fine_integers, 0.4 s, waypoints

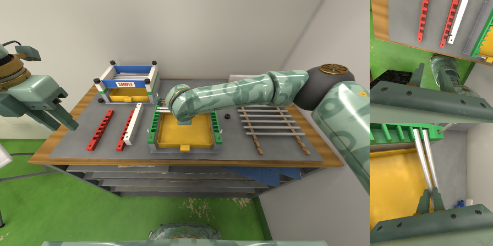R 552 -1 90, 64 -1 -77, 77 -1 64, 11. L 374 300 219, 1 0 -100, -1 -100 0, 36. Base. Head 0 50. Camera 183 0 455, 64 0 -77, 0 -100 0
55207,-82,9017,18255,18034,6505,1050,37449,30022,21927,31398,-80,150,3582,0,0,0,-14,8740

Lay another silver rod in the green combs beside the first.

55259,-67,8961,18255,18038,6490,2550,37445,30028,21922,31400,-81,150,3582,-1,10,1,-16,8742
